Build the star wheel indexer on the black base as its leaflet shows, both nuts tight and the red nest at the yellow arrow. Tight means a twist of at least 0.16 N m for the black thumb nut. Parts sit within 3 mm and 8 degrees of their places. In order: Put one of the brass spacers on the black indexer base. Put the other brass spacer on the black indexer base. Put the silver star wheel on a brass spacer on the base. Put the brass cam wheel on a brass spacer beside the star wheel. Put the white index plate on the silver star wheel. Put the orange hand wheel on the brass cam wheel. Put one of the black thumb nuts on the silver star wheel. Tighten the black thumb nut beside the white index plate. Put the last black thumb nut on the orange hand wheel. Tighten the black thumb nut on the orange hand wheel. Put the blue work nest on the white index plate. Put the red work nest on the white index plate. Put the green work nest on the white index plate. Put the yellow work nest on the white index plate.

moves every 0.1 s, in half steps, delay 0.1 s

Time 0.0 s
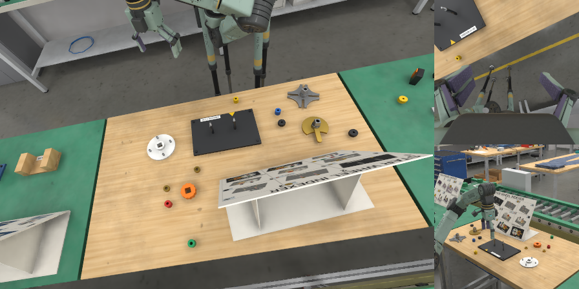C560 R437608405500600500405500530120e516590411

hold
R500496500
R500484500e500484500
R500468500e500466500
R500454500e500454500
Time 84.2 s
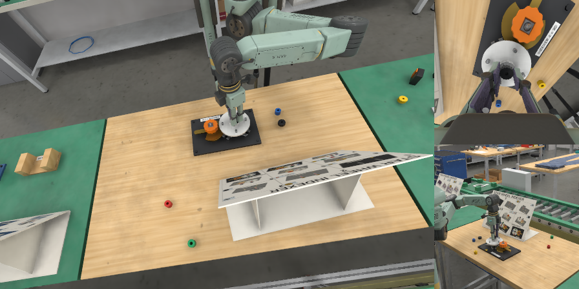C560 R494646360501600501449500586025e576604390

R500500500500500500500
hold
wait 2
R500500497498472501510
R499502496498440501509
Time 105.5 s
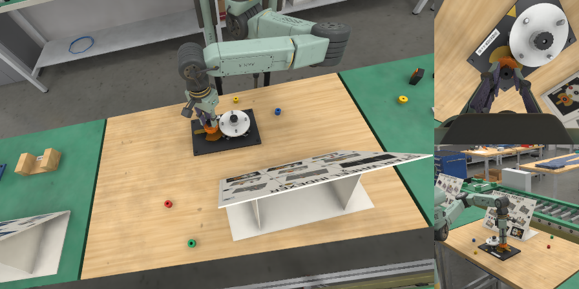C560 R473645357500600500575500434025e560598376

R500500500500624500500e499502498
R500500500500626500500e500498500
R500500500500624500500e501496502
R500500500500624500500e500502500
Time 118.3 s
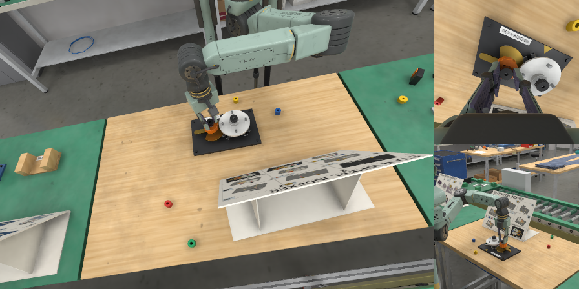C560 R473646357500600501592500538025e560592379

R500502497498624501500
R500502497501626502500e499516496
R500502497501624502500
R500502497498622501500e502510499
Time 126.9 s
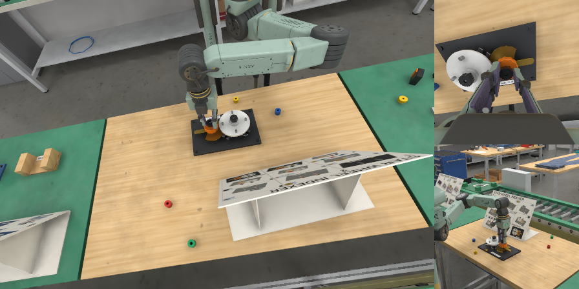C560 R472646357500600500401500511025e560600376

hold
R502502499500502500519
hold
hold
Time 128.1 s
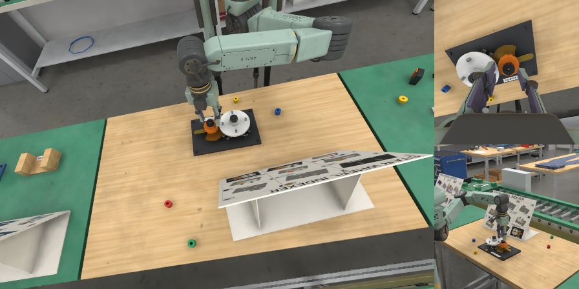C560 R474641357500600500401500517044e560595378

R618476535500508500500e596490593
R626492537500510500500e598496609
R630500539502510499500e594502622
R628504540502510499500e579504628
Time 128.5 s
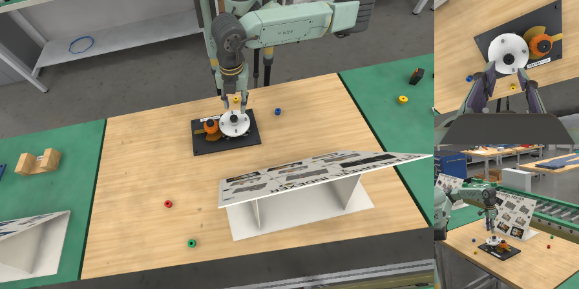C560 R499635364499600499403499523044e578592396

R627512538502510499500e569508635
R623524539502510499500e556510637
R612550534502510499500e546536620
R590572528502508499500e536560593
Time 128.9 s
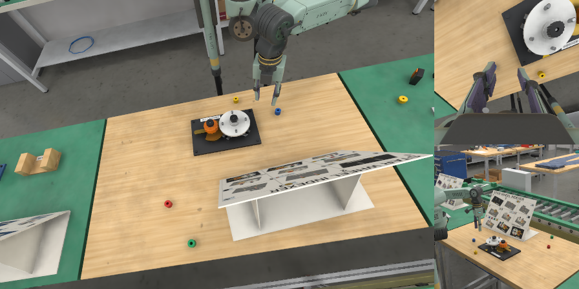C560 R525639372499600500405499530044e593594424

R555576517e521554556
R528564507e511536529
R508536504e503516508
R501512502e502510499
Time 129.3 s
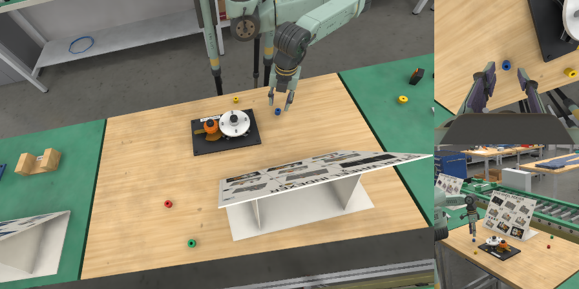C560 R535653375499600501406499533044e599605438

Re502504499
hold
R500504500
R500522500499502498500
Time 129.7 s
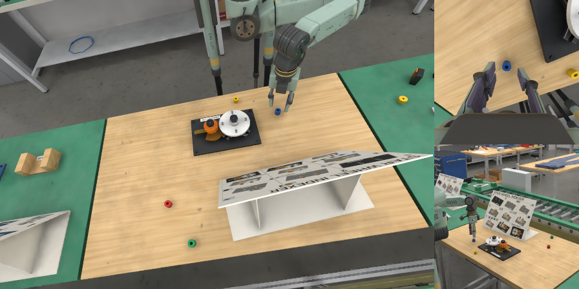C560 R535653376500600501405499533044e599606438

R498540501
R498542501499500498500
R500534500
R500518500
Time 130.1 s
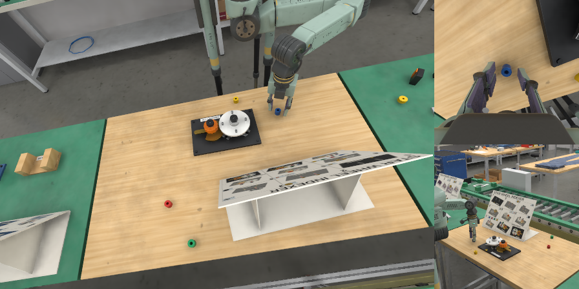C560 R535660376501600500406500533044e599609438

hold
R500500500
hold
R500500500500500500460
R500500500500500500460
R500500500500500500460
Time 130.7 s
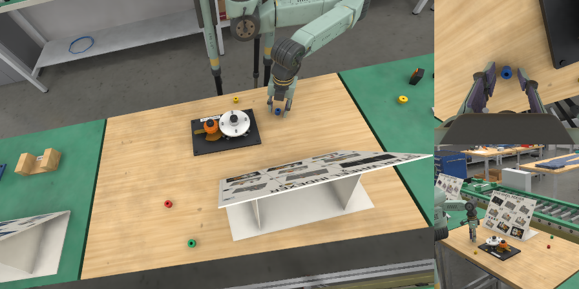C560 R535662376501600500406501533044e599610438

R500500500500500500461
hold
hold
hold
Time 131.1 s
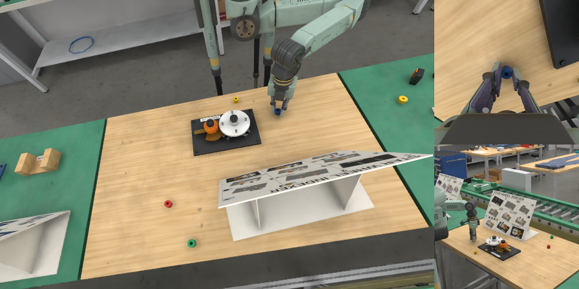C560 R535662376501600500406501533021e599610438

hold
hold
hold
R500496500
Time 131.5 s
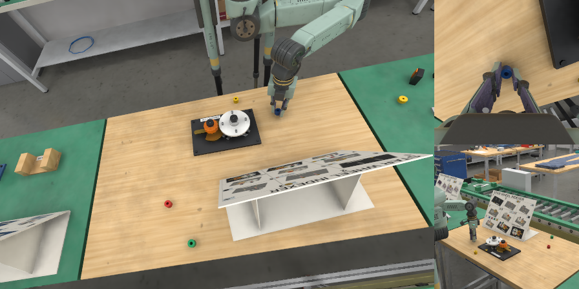C560 R535662376501600500406501533020e599610438

R500474500
R497446500501502502500
R485416493501506502500
R468398484501512502500
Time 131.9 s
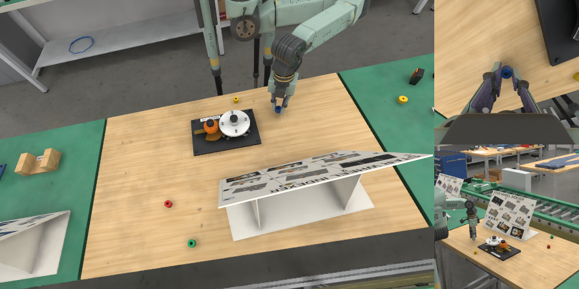C560 R535657376500600500406500534020e599607438

R437416472500526500500
R410444459500536500500e461452392
R395472451500542500500e450464378
R395492451501542502500e445482381
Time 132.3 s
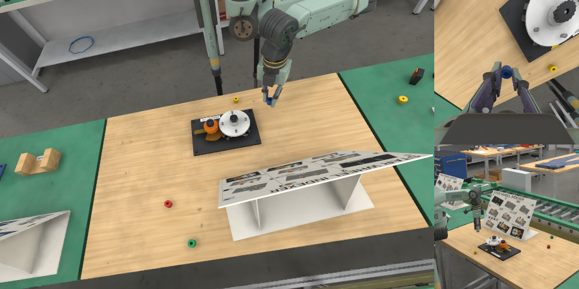C560 R523640370500600500413500549020e594597423

R414506461500534503500e453496408
R441512474498524501500e466500440
R468510486
R489506495498504501500
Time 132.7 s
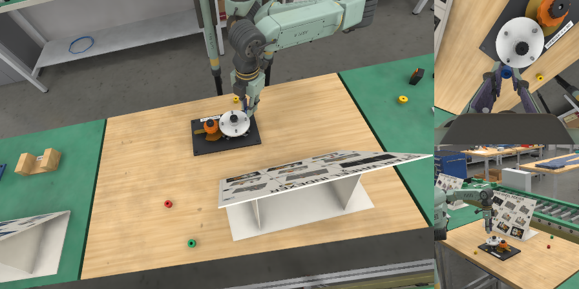C560 R505640362500600501427500569020e584594403

hold
hold
R500516500
R502530499
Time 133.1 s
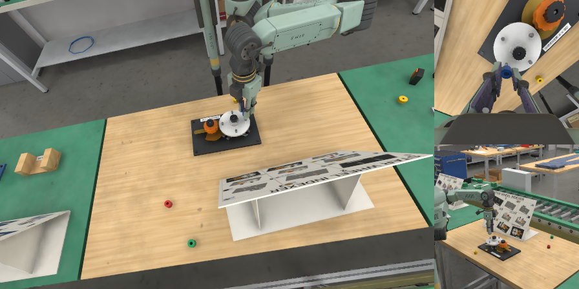C560 R504640361500600500429500570020e583594402

R502530499
R500522500
R498516501
R500514500
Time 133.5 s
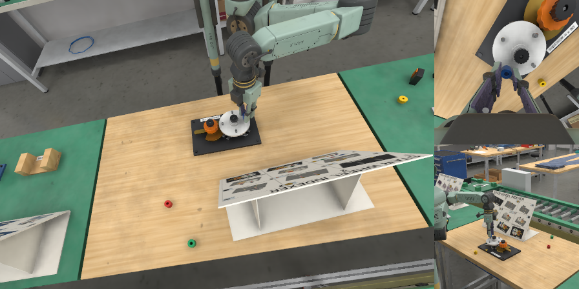C560 R504646361500600500428500570020e584597402

R502512499
R500510500
R500506500
hold
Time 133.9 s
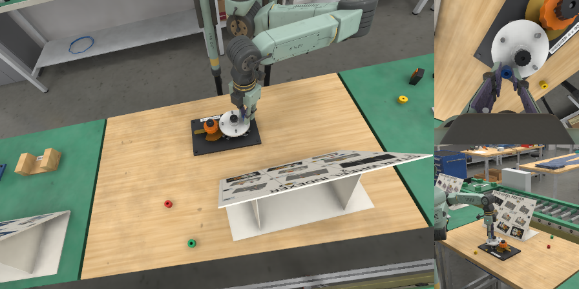C560 R504648361500600500429500570020e584598402

hold
hold
R500500500500500500524
hold
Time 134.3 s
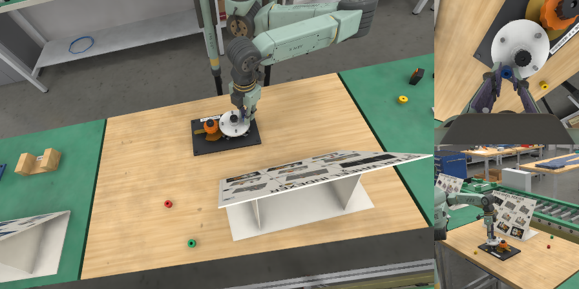C560 R504649361500600500429500570020e584599402

hold
hold
hold
hold
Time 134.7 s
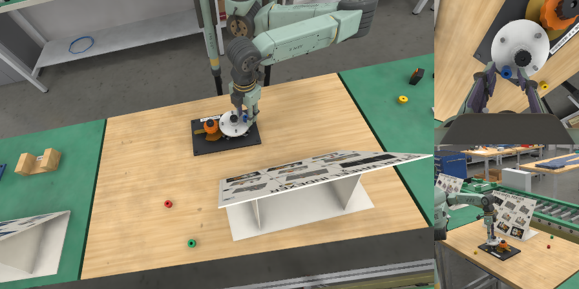C560 R504649361500600500429500570044e584599402

R500486500
R500460500
R487440485500498500500
R462432461502492499500
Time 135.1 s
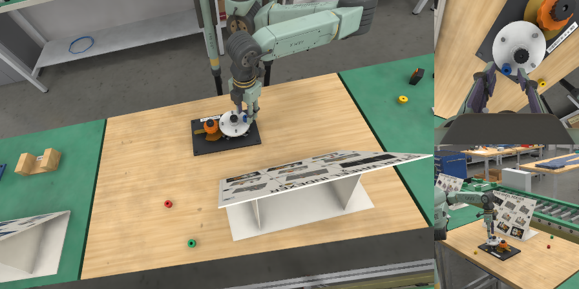C560 R504643361500600500428500570044e584597402

R439448438502486499500
R423472422500482500500
R416492415499482498500
R411498409497480500500e405476428
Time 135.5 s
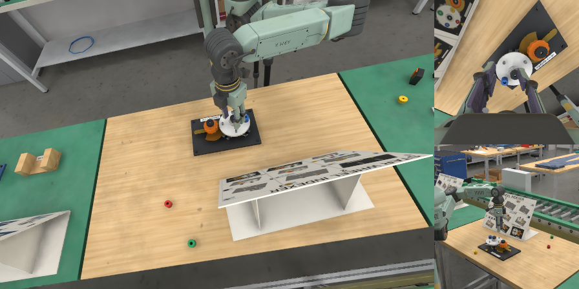C560 R491634348500600501422499562044e572589390

R410502407498480501500
R413502412498480501500
R412502411497480500500
R411504409497480500500
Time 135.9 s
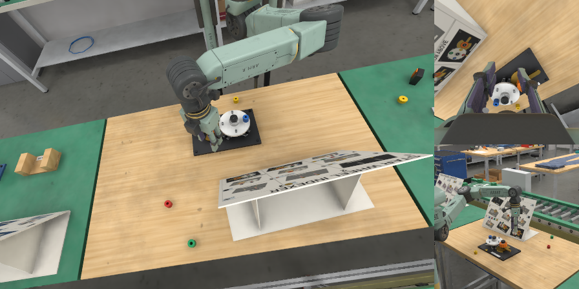C560 R472634329500600502414500550044e551586376

R411506409497480500500
R411510409496480501500
R415518411496480501500
R414528409497480500500
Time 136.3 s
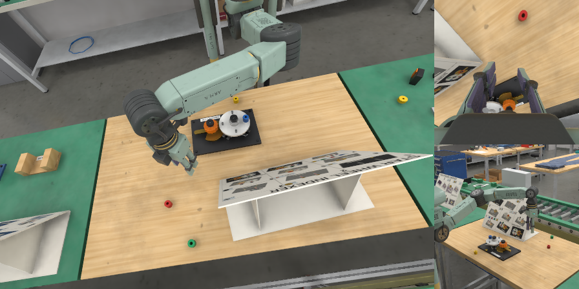C560 R454635310500600501407500537044e527588366

R421546419497482500500
R428564426496484501500
R450572445496488501500
R472568468
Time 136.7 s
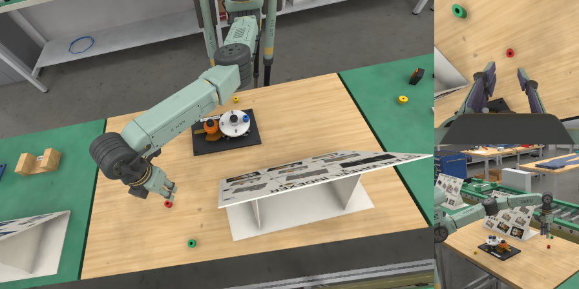C560 R438645294500600502403500526044e497596363

R491548487
R498522494
hold
hold
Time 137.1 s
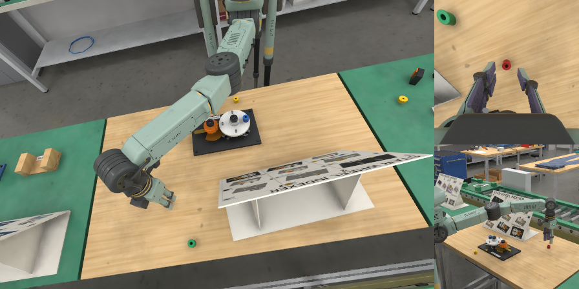C560 R436653292500600501403500524044e490602363

hold
R503524500
R501546502
R500552500
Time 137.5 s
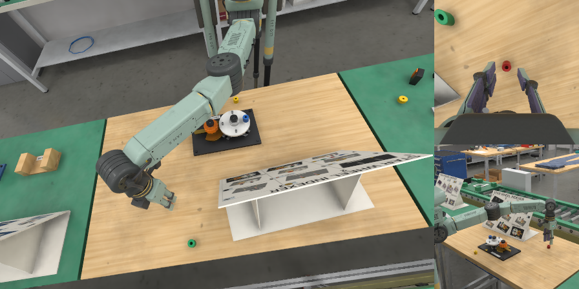C560 R436656292500600500403500524044e491602362

R499536498
R500520500
hold
hold
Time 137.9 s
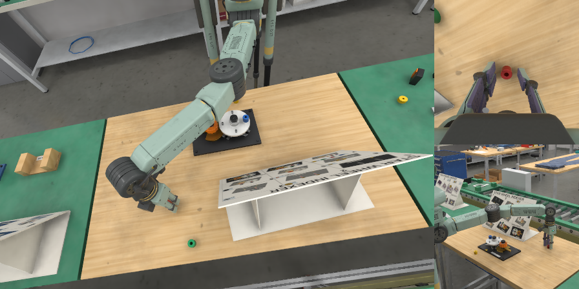C560 R436663291500600500403500524044e493606361

hold
R500500500500500500460
R500500500500500500460
R500500500500500500460
R500500500500500500460
hold
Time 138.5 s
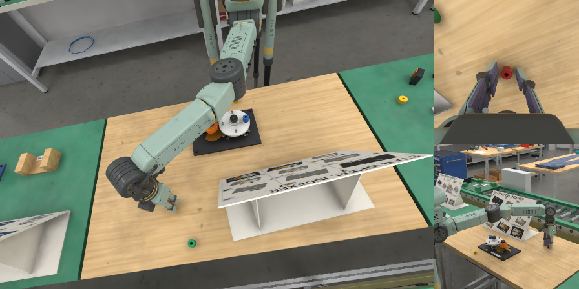C560 R436663291500600500403500524033e493606361

hold
hold
hold
hold
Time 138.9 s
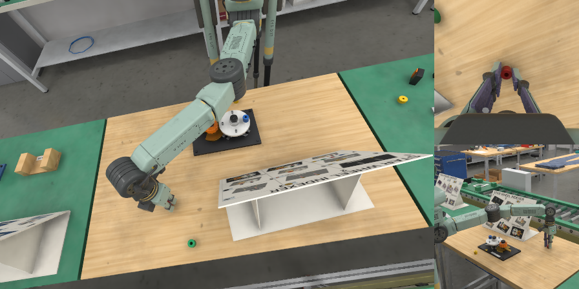C560 R436663291500600500403500524020e493606361

hold
R501484502
R502456503
R513428518500498500500
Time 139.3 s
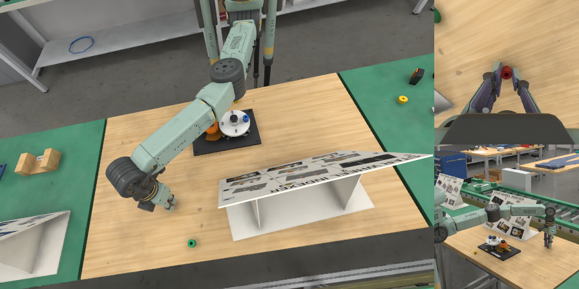C560 R436662292500600500403500524020e493606361

R528410542500494500500
R548412566500492500500
R564432587503490500500
R573456600503488500500
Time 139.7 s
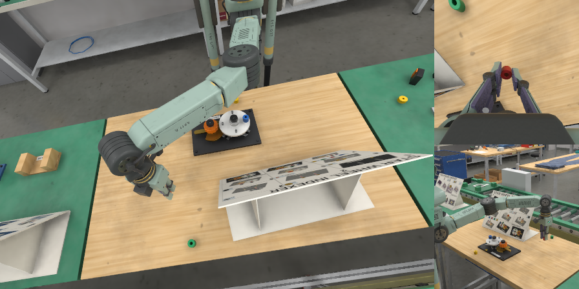C560 R440647297500600499402500522020e506595362

R575472606503486500500
R578484609504486499500e620466538
R579492611504488499500e613470546
R579498611504488499500e608476552
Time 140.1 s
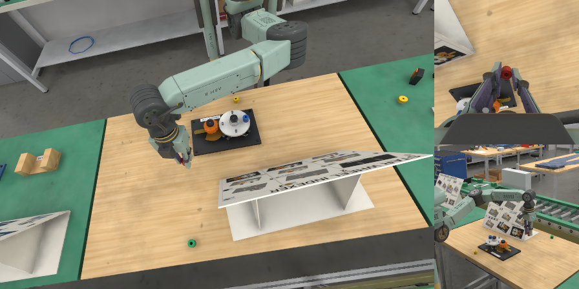C560 R456638321500600498401500512020e534587368

R578500609504486499500e601496550
R579500611504486499500e599520547
R578500609503488500500
R578502609503488500500
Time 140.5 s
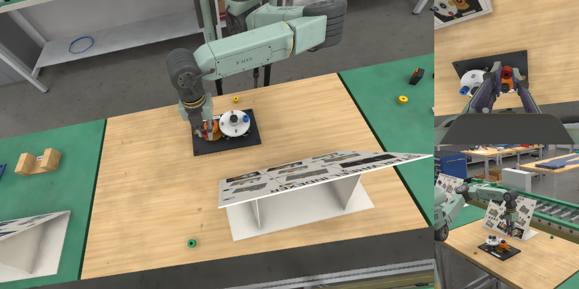C560 R471638341500600499400500504020e556586379

R578502609503486500500
R567506595503488498500
R549514571503492498500
R527516540
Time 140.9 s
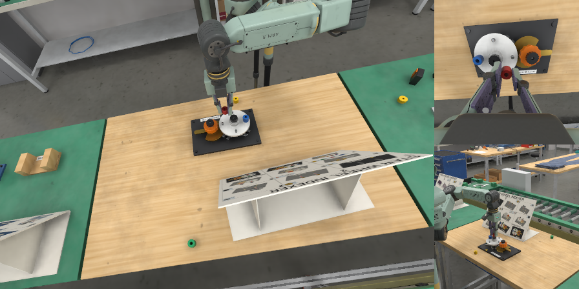C560 R488638365500600498400500494020e574587394

R513510518503498500500
hold
hold
hold
